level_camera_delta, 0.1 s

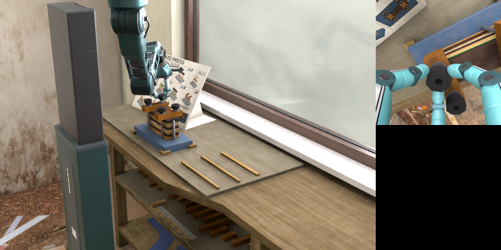R -123 721 2177, 0 100 0, -41 0 -91, 30, tips 0 -23 152, 20 12 152, -20 12 152. Base. Camera 926, 0 37 93, 100 0 0

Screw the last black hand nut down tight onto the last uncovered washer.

R500507500501500500485t500510495i485492493m513492494 B500500500
